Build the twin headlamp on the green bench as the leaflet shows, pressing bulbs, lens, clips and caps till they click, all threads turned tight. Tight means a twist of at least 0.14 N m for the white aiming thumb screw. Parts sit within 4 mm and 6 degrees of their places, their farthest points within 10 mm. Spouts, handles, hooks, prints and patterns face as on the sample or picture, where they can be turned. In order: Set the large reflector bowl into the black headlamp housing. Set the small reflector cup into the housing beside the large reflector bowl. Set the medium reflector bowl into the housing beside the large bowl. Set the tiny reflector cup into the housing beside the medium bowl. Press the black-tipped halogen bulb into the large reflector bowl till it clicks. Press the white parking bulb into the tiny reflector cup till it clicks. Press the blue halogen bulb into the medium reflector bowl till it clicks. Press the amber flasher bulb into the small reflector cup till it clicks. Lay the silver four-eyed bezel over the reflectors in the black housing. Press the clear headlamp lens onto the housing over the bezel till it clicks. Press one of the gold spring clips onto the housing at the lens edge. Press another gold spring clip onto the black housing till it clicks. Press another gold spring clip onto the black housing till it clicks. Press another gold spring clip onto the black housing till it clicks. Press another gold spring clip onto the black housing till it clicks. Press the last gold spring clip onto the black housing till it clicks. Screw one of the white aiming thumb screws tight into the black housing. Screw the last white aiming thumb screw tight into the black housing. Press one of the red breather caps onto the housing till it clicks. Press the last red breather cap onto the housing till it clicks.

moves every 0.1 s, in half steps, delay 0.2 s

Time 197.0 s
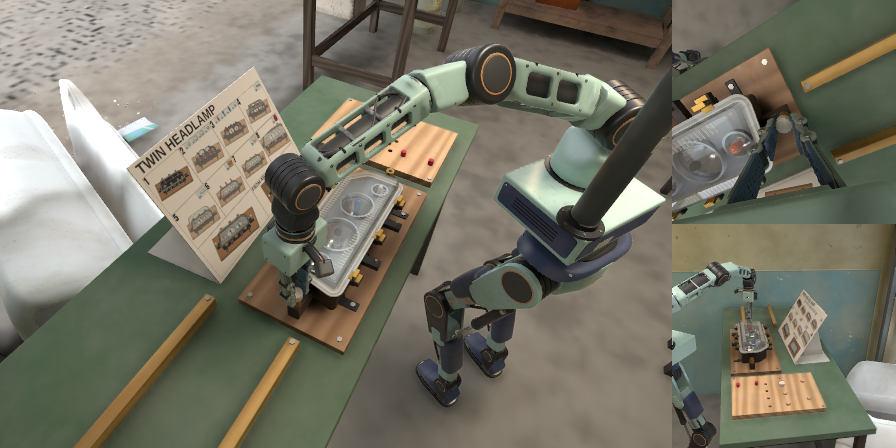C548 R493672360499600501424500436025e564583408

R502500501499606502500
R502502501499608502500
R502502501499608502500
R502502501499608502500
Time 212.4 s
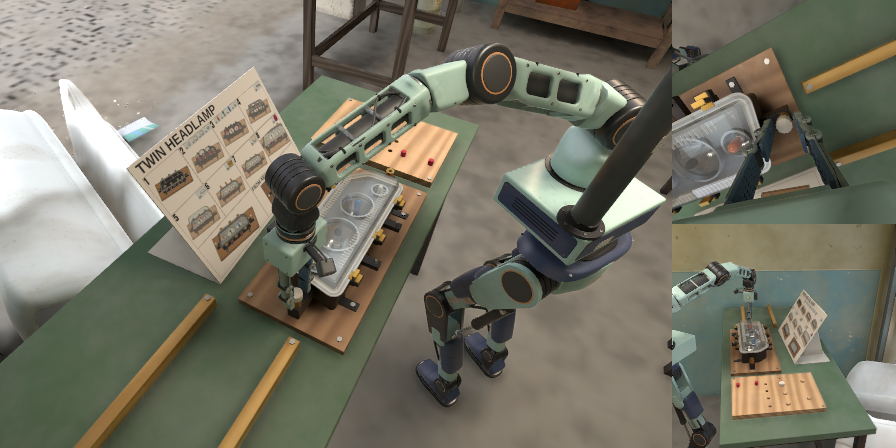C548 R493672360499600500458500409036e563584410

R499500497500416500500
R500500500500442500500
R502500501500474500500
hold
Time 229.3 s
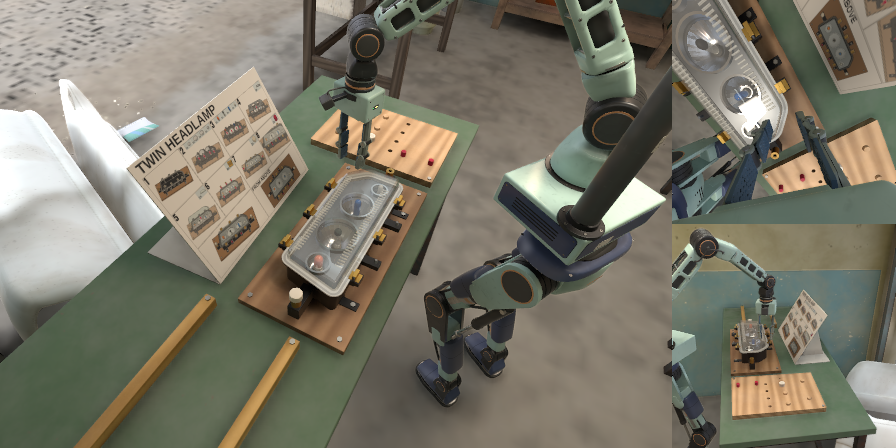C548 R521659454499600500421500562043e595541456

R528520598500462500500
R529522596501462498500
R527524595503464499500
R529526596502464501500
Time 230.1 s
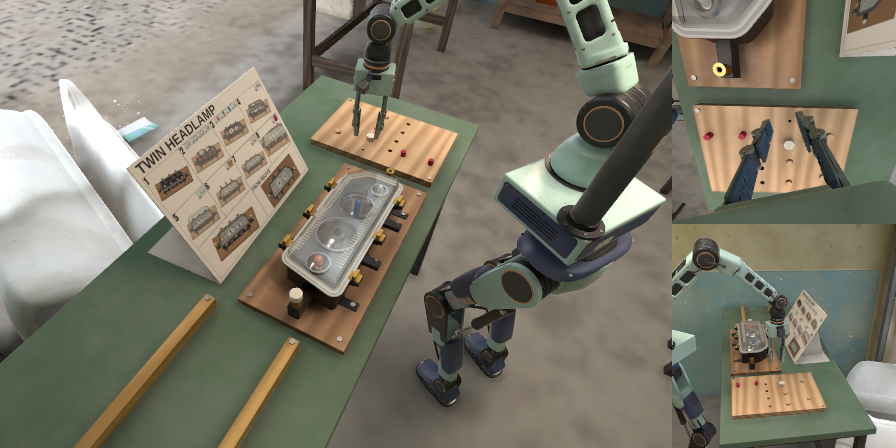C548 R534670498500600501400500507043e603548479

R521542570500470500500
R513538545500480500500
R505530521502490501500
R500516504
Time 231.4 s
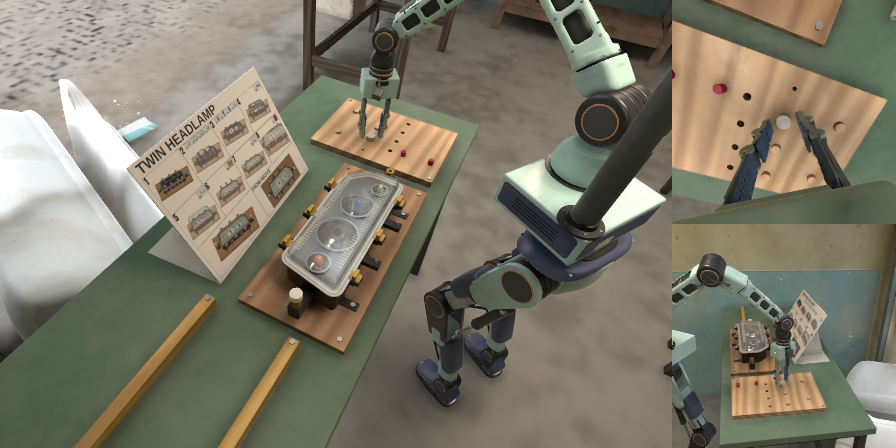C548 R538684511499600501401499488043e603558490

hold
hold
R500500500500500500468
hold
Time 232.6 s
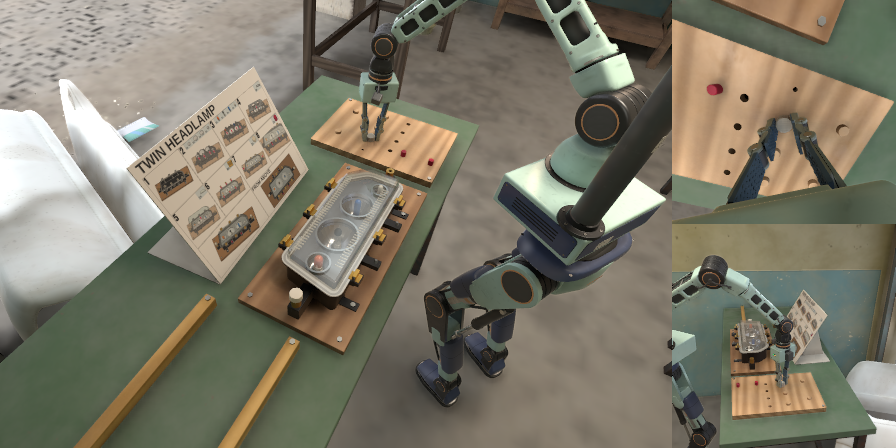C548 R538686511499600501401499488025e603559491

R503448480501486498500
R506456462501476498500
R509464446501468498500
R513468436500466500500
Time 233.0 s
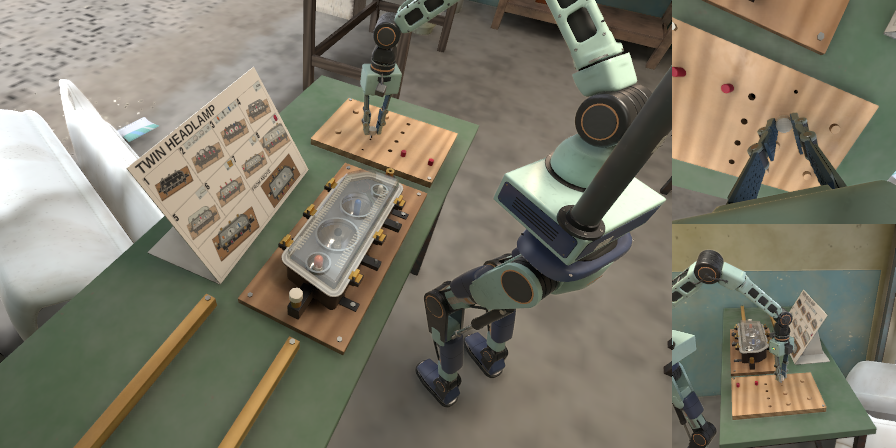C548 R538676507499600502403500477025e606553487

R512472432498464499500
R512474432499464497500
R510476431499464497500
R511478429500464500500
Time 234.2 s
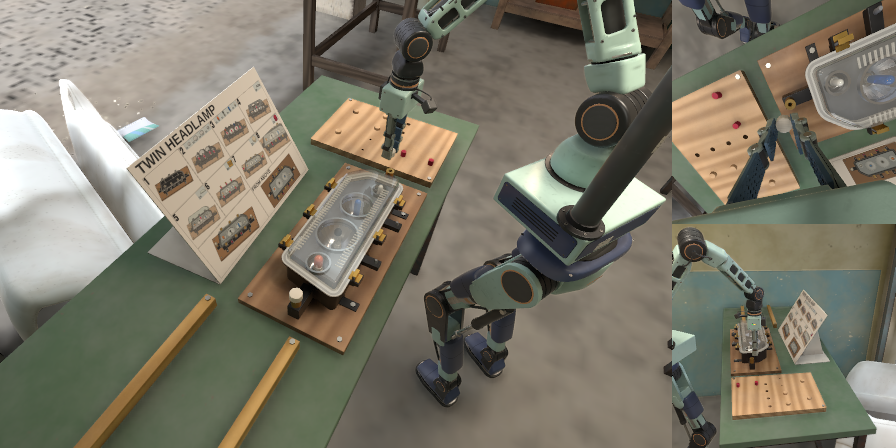C548 R546664463500600502448502414025e613538472

R502512494
R501504498498500499500
hold
R500500500500500500500
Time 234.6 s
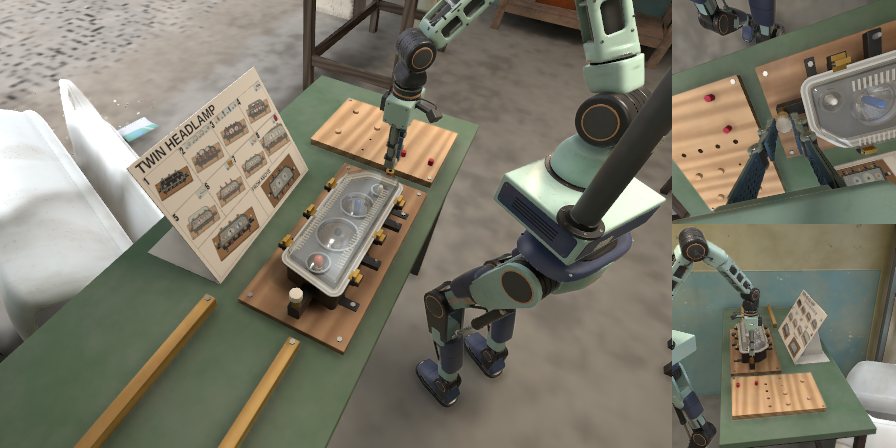C548 R547666460500600502452502412025e611538472

hold
hold
hold
R499502502
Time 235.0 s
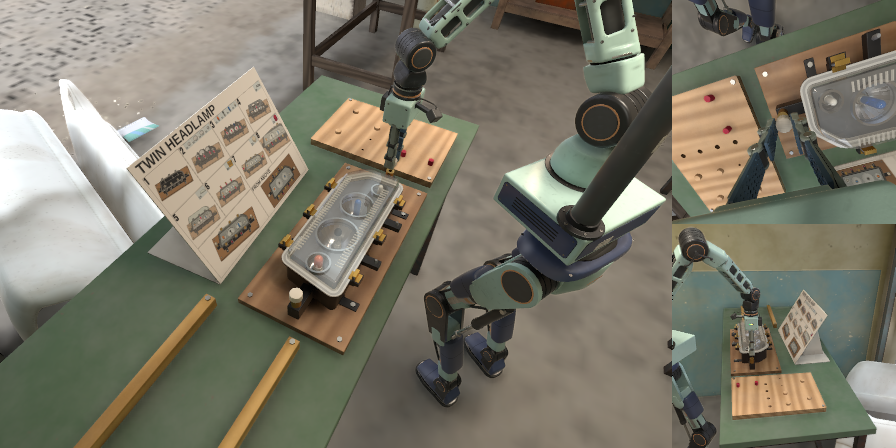C548 R547667460500600502452502412025e611538472

R501502503
R503504503497500501500
R504506501
R502506501499500502500
R500508500
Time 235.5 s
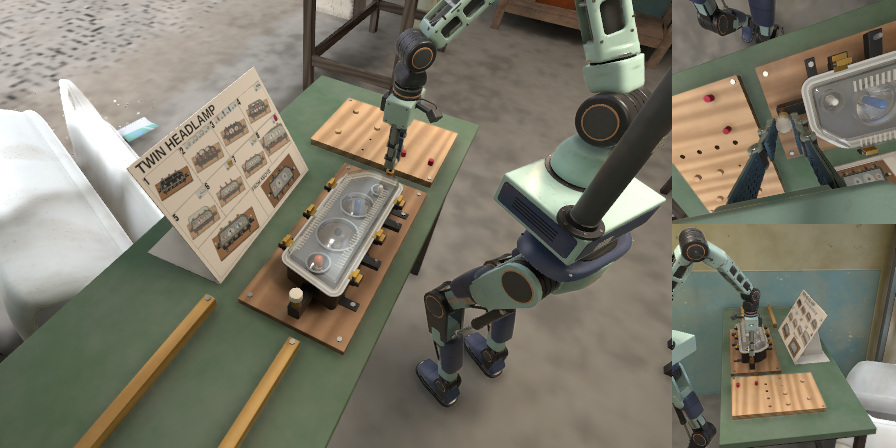C548 R547667460499600501452500412025e612539473

R500508500
R499510502
R497510501
R498510499
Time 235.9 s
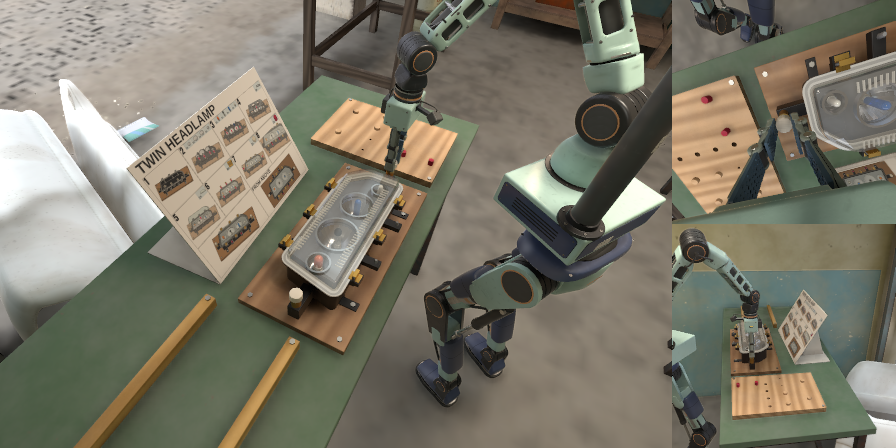C548 R547670460499600501452500412025e611539473

R500510500
R500510500
R500510500
R500506500
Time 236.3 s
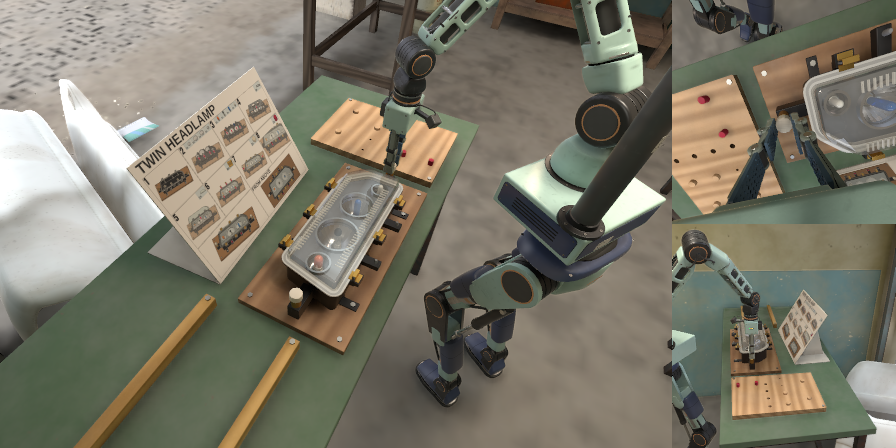C548 R547672460499600501452500412025e609540474

R500500500
hold
hold
hold
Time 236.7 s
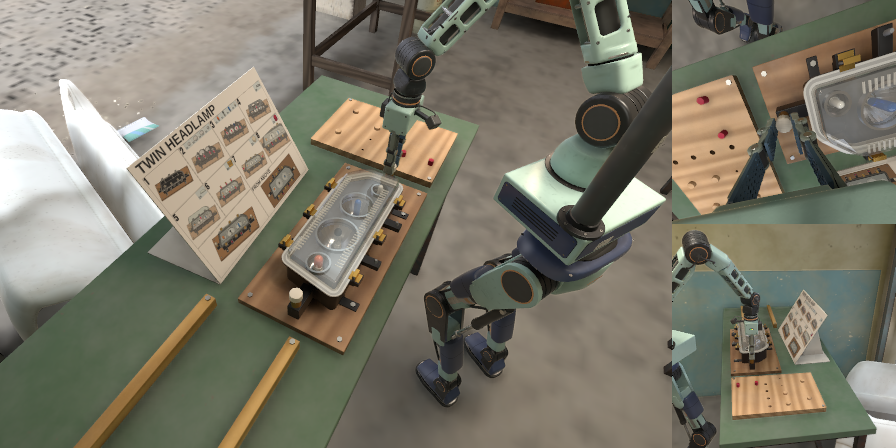C548 R547672460499600501452500412025e610540474

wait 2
R500502500502516501500
R500502500502534501500
R500502500500552500500
R500502500500566500500
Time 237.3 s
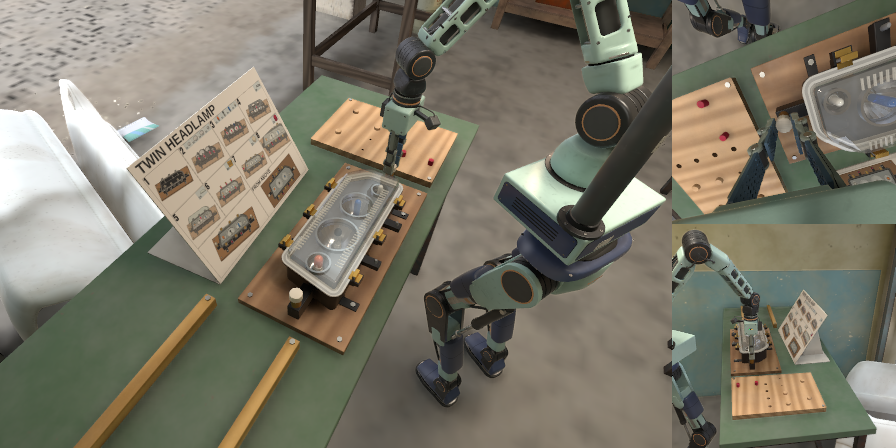C548 R547672460499600501442500418025e609540472

R500502500500584500500
R500502500500600500500
R500504500500606500500
R500504500500608500500
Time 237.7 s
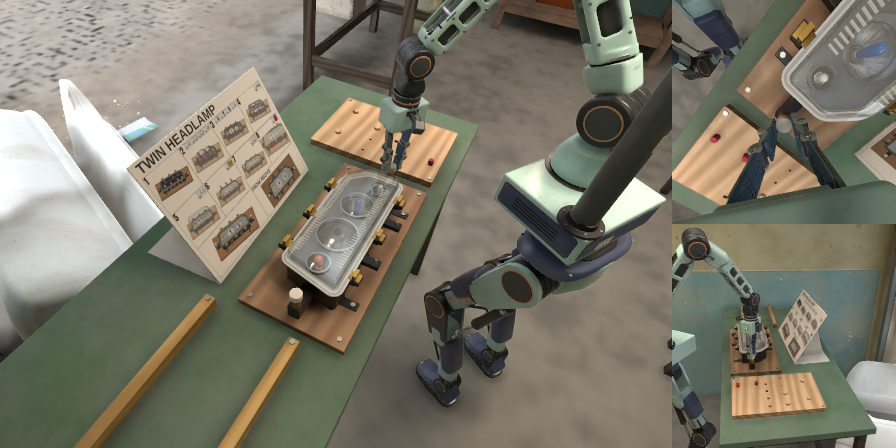C548 R547672460499600501406499466025e607537466

R500504500499608502500
R502504501499608502500
R502504501499608502500
R502504501501608503500
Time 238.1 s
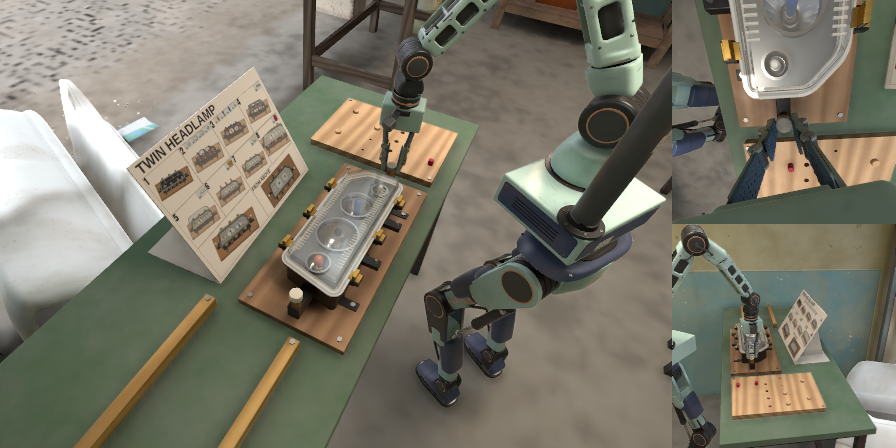C548 R547672460499600501410499544025e605536459

R502504501501606503500
R502504501501608503500
R502504501501608503500
R502504501502608501500
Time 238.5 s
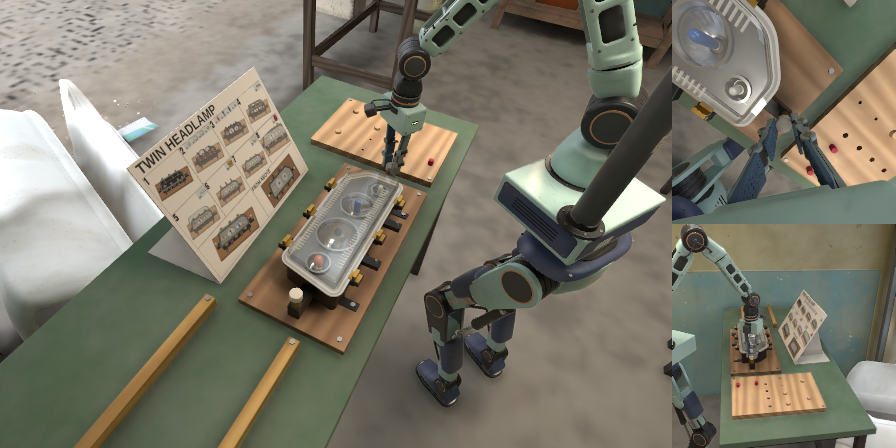C548 R547672460499600501469499595025e603534453

R502504501502608501500
R502504501502608501500
R502504501502608501500
R502504501502608501500
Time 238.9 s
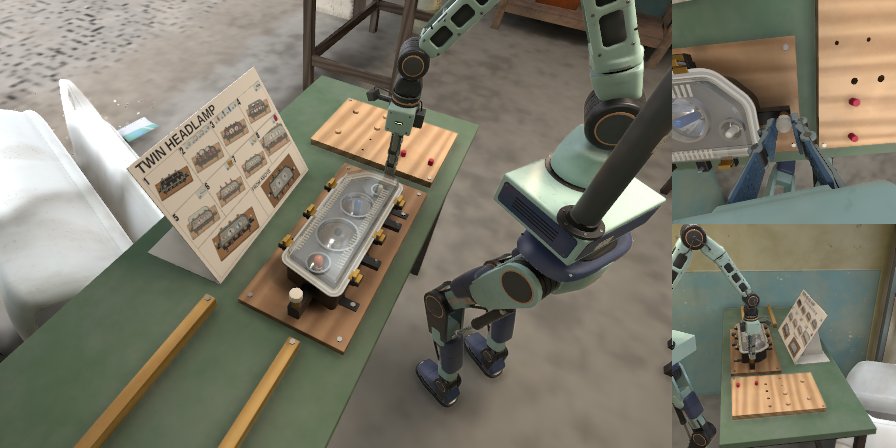C548 R547672460499600501556500583025e602534446

R502504501499608502500
R502504501499608502500
R502504501502606501500
R502504501501608503500
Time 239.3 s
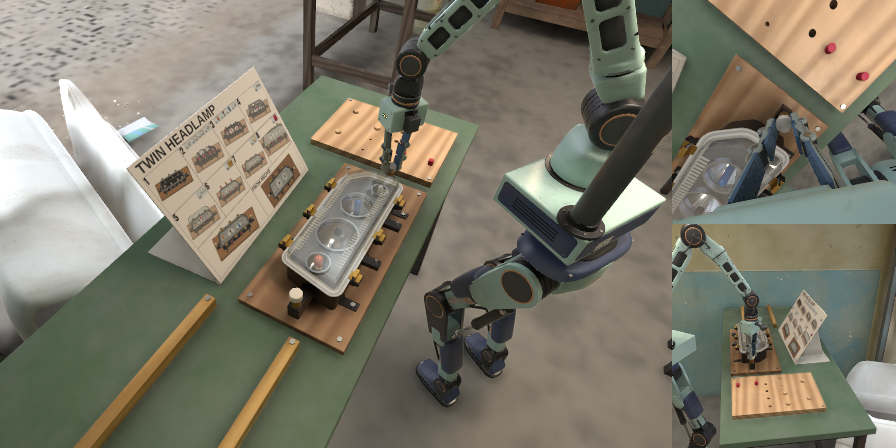C548 R547672460499600501599501517025e600534440

R502504501501608503500
R502504501501608503500
R502504501501610503500
R502504501501608503500
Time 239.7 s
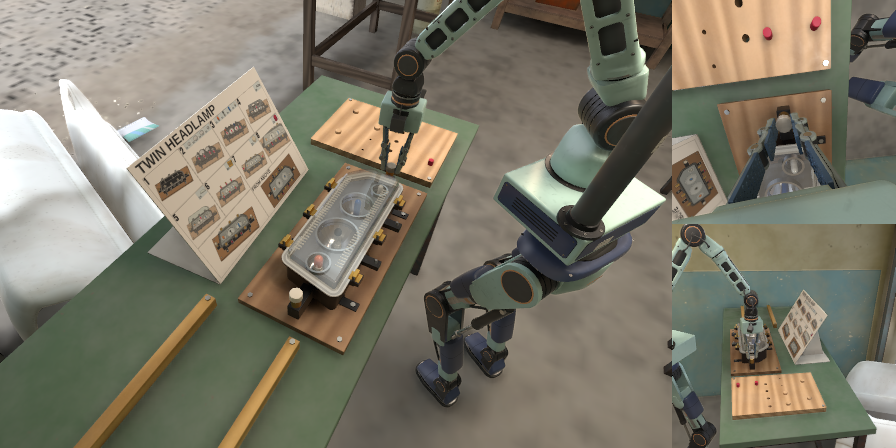C548 R547672460500600501586501449025e598535434

R502504501501606503500
R502504501501606503500
R502504501502594501500
R502504501502572501500
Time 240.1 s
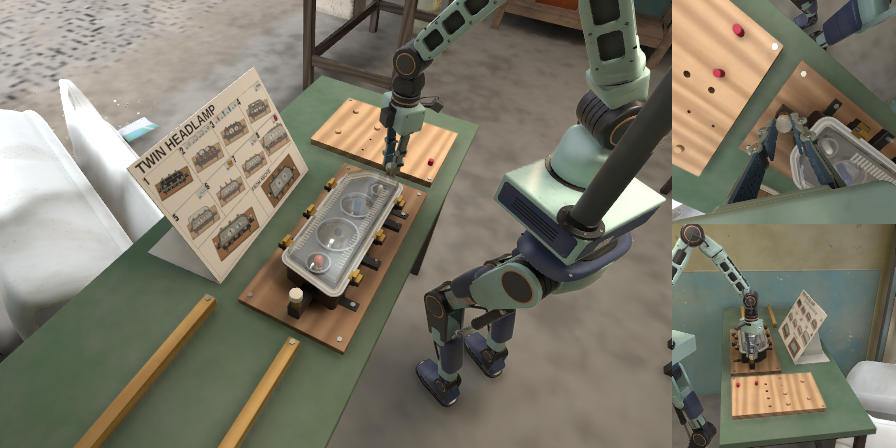C548 R547672460499600500523500403025e596536427

R502504501502542501500
hold
R502504501502502501500
hold
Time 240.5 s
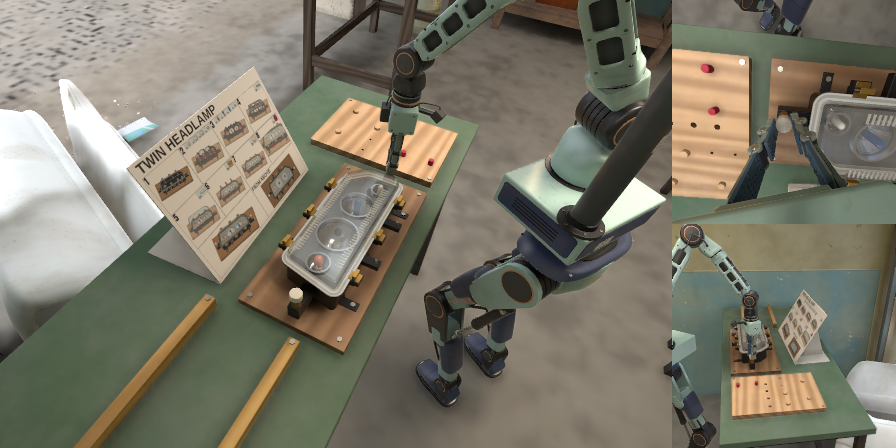C548 R547672460499600500488500401025e595537424

R500500500500500500500
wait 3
R500500500500498500511
hold
R500500500500500500500
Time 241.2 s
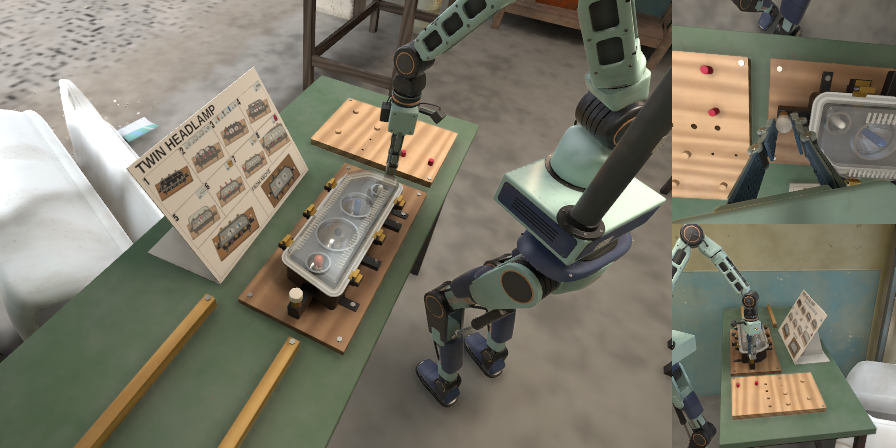C548 R547672460499600500488500401025e595537424

hold
R500500500500498500500
R500502500503476499500
R502504501503450499500
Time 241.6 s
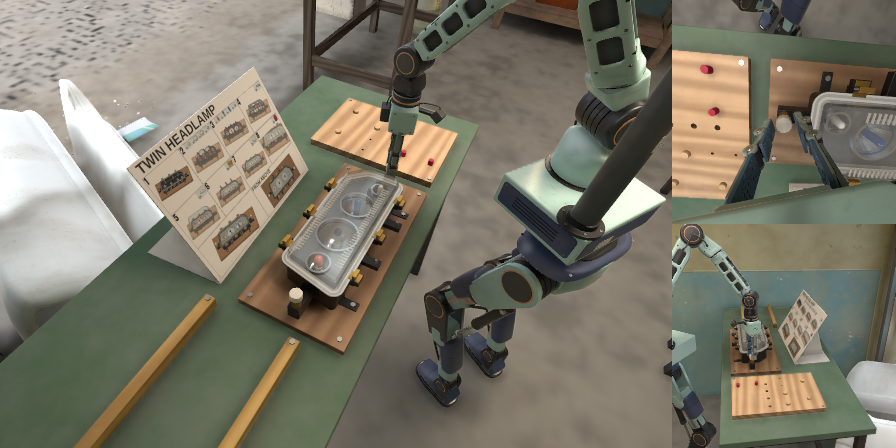C548 R547672460499600500489500401036e595537424

R502502501500424500500
R501500503500404500500
R500500500500398500500
R499500497500396500500
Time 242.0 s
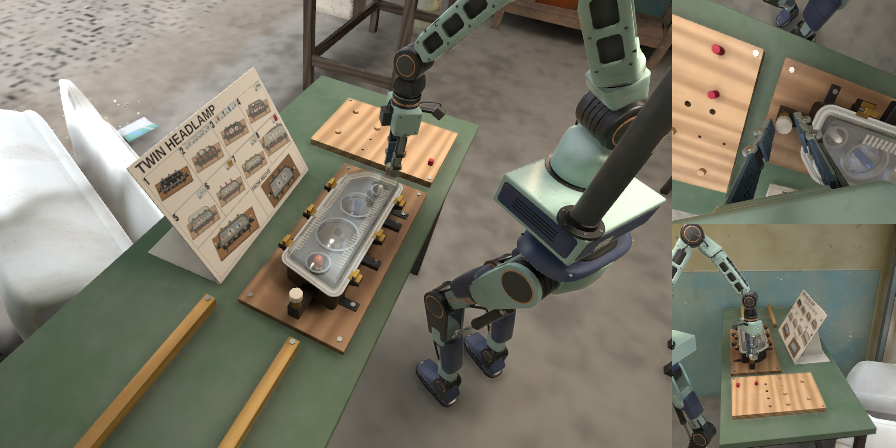C548 R547672460499600501531501405036e596536429

R500500500500396500500
R500500500501394498500
R500500500501394498500
R500500500500394500500
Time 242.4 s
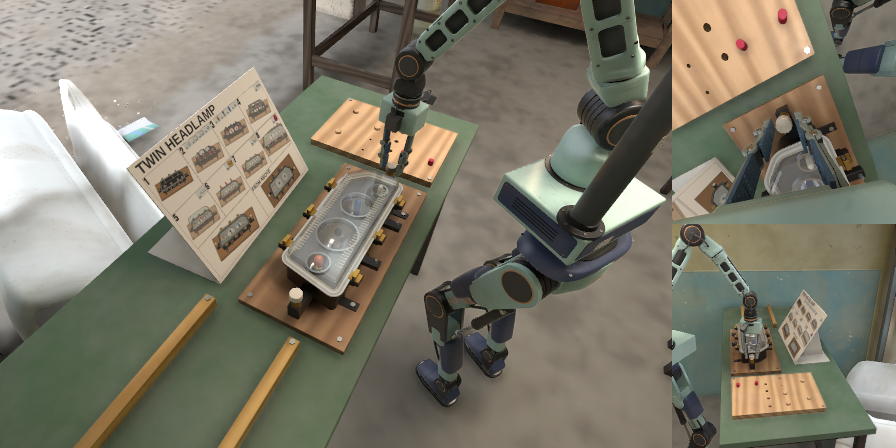C548 R547672460499600501589502454036e598535435

R500500500498394499500
R500500500501396498500
R500500500501398498500
R500500500500398500500
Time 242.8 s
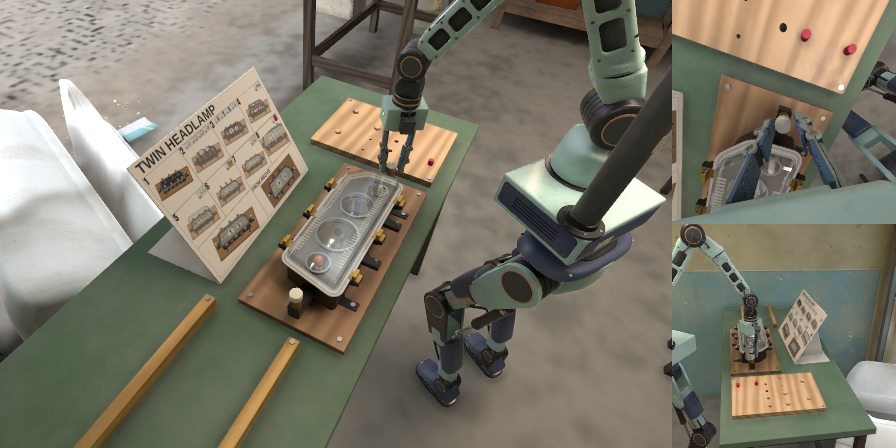C548 R547672460499600501591500541036e600534442

R499500502500394500500
R500500500500394500500
R501500498499396497500
R500500500501396498500
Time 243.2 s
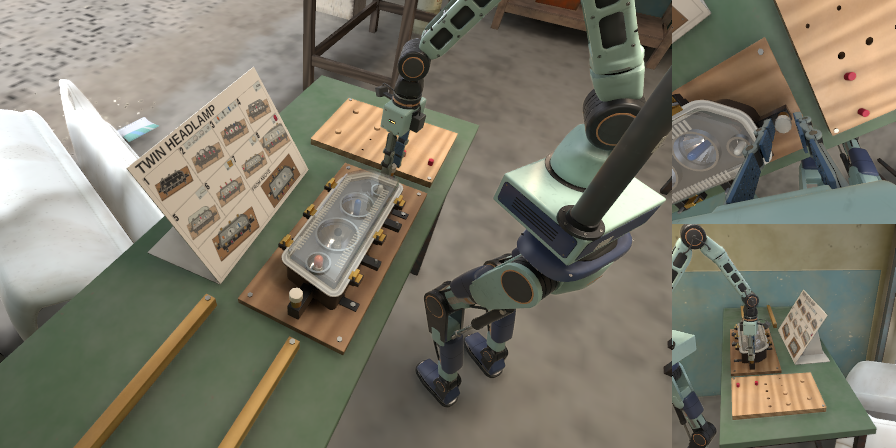C548 R547672460499600501545499589036e602534448

R497500501500396500500
R501500498500396500500
R500500500500396500500
R500500500501396498500
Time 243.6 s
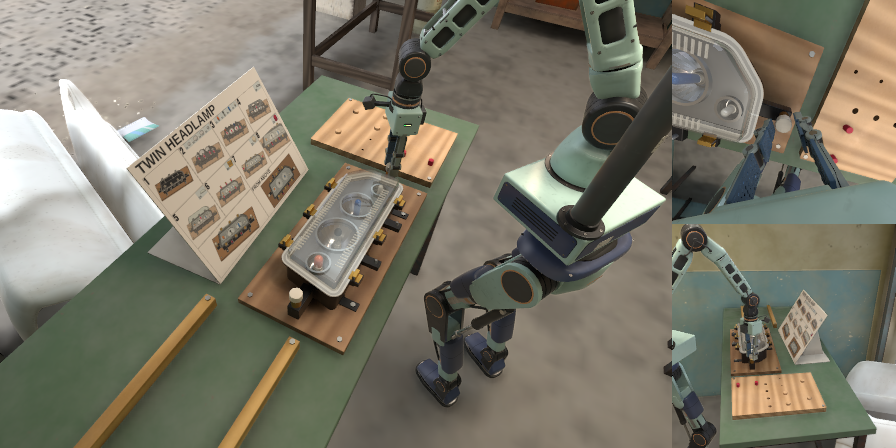C548 R547672460499600501469499595036e604535454

R500500500501394498500
R500500500500396500500
R500500500500396500500
R500500500501396498500
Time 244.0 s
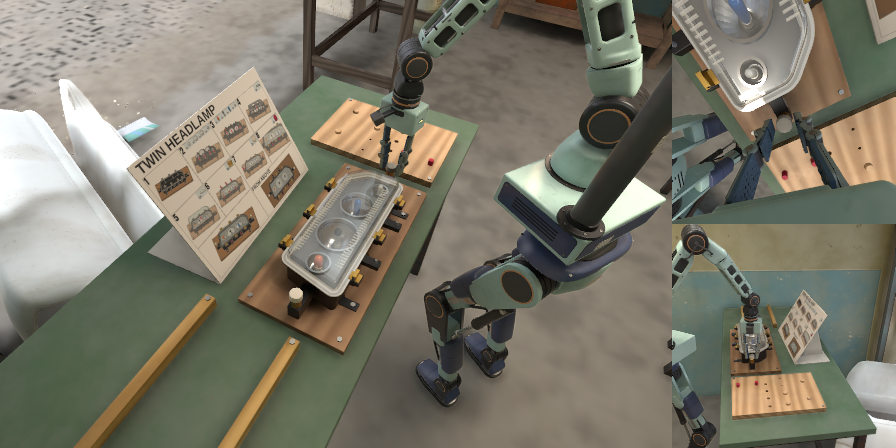C548 R547672460499600501411499545036e606536461

R500500500501396498500
R500500500500394500500
R500502500500396500500e508512531
R498500499500396500500
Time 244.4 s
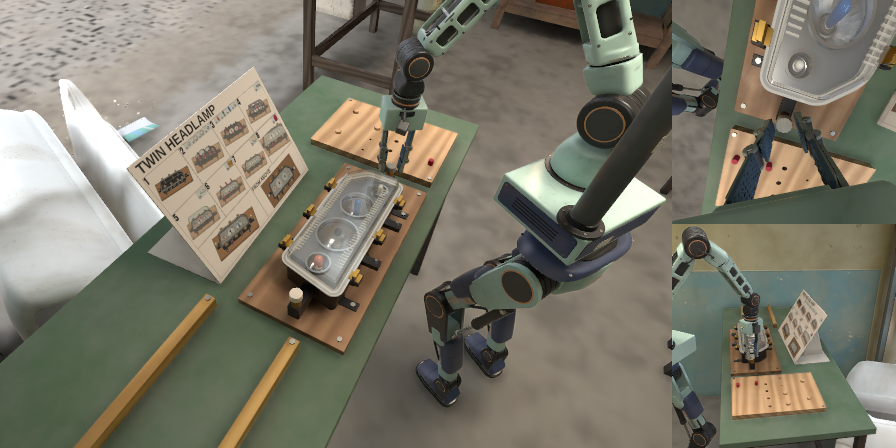C548 R547672460499600501405500469036e608538469

R500500500500410500500
R500500500500426500500
R500500500500454500500
R500500500500482500500
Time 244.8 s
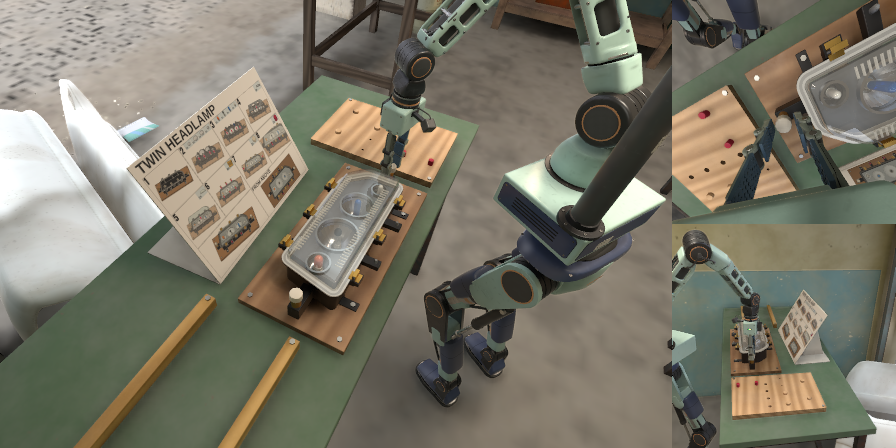C548 R547672460499600501449500414036e610541475

hold
R501500498500500500475
hold
hold
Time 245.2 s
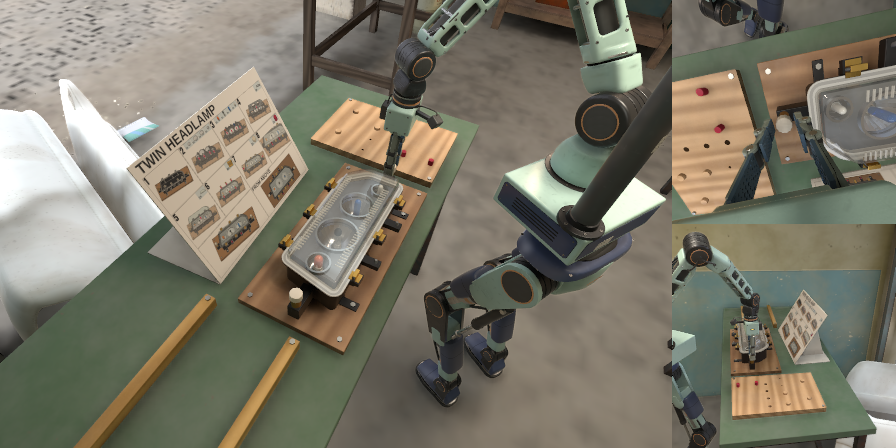C548 R547672460499600501462500408034e610542476

hold
hold
hold
hold
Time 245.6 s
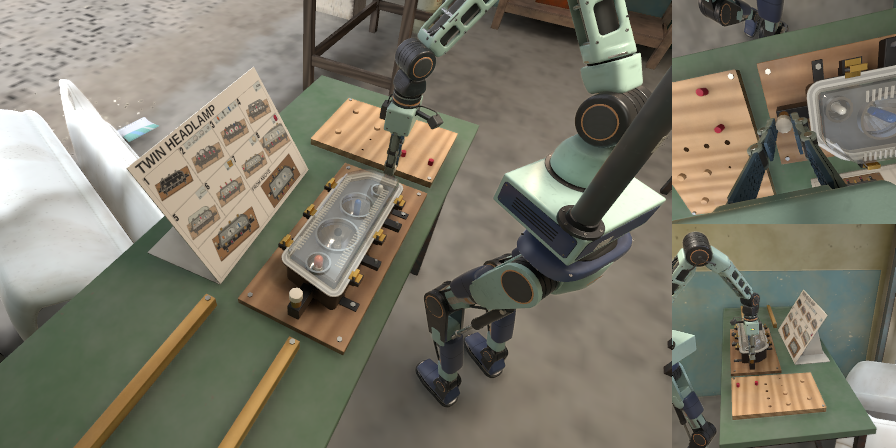C548 R547672460499600501462500408025e610542476

hold
R500500500500530500500
R500500500500564500500
R500500500500588500500
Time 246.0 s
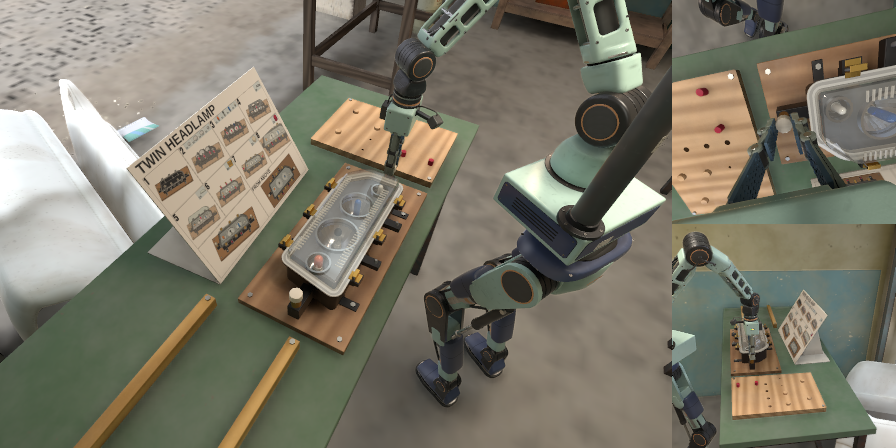C548 R547672460499600501459500409025e610541475

R500500500500602500500
R500502500499608502500
R500502500499610502500
R500502500499608502500
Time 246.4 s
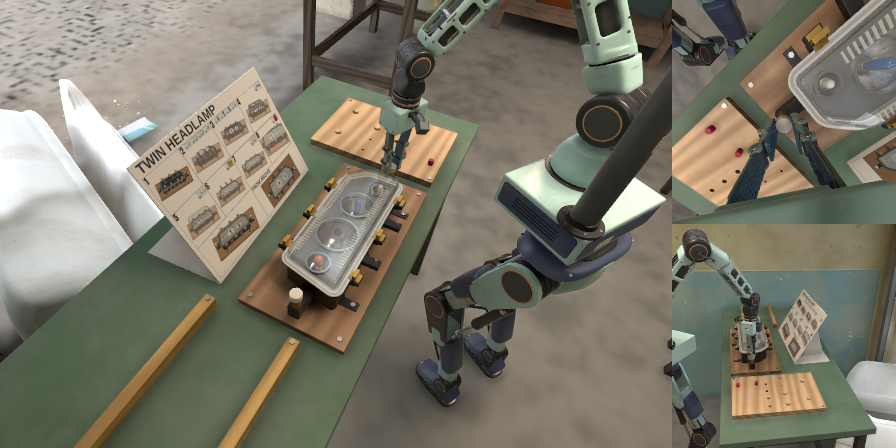C548 R547672460499600501411500455025e607538467

R500502500499610502500
R502502501499612502500
R502502501499612502500
R502502501501610503500
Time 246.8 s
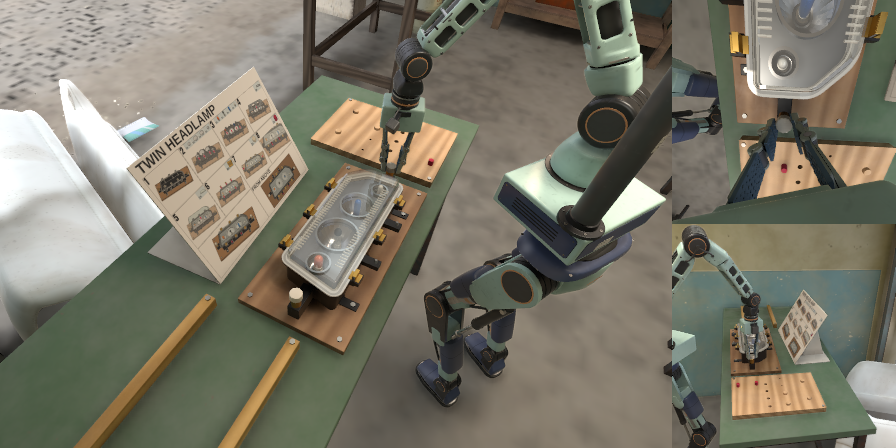C548 R547672460500600501406500534025e605536460

R502502501501610503500
R502502501501610503500
R502502501501610503500
R502502501502610501500
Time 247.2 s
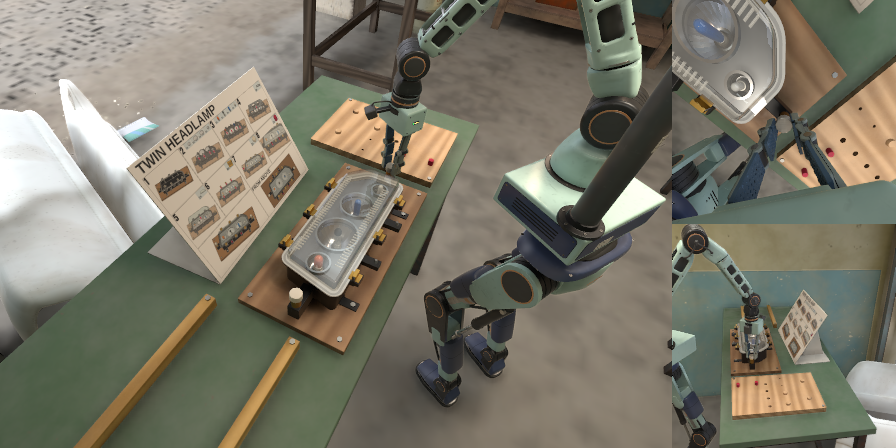C548 R547672460500600500462500592025e603535454

R502502501502610501500
R502502501502612501500
R502502501502610501500
R502502501502610501500
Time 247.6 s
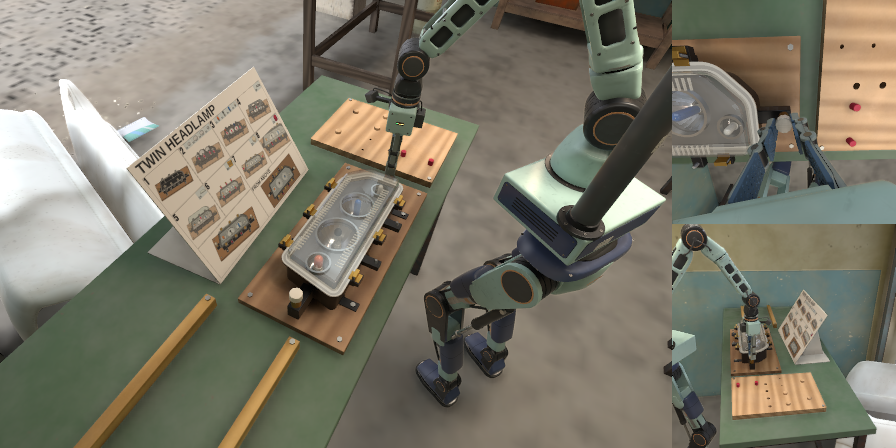C548 R547672460499600500542500591025e602534447

R502502501500610500500
R502502501500610500500
R502502501500610500500
R502502501500610500500
